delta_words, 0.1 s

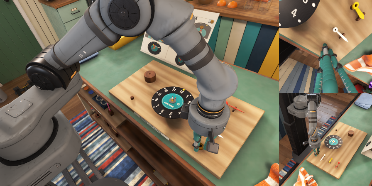R 135 554 277, 0 100 1, 82 -1 57, 21. Base. Camera 1452, -10 70 71, 99 14 0

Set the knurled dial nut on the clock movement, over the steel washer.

R up 6 away 1 tipaway 0 close 21 B500500500
